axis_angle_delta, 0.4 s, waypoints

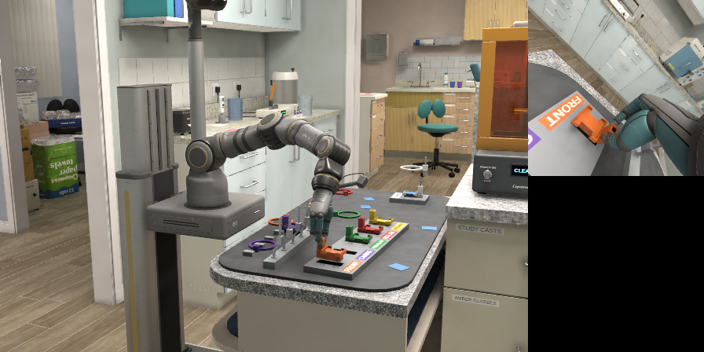R 551 -333 75, 1 1 -100, -9 -100 -1, 5, tips 13 26 104, 13 49 105, 5 38 53. Base. Camera 970 -1558 481, -41 89 -19, 91 41 -1

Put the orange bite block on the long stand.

position: 0.0 0.0 -1.5; rotation: -0.21 -0.98 0.00 2.3; gripper: 0.0; thumb: 0.1 1.3 -0.4; index: 0.2 -1.1 -0.4; middle: 0.0 0.0 0.0
base: 0.0 0.0 0.0
